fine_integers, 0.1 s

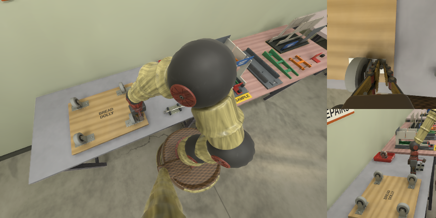R 354 254 50, 0 8 -100, 16 -98 -8, 12. Camera 34 177 796, 41 -13 -91, -29 -96 0
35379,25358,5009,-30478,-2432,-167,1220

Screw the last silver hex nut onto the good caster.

35340,25314,5066,-29998,5699,296,25
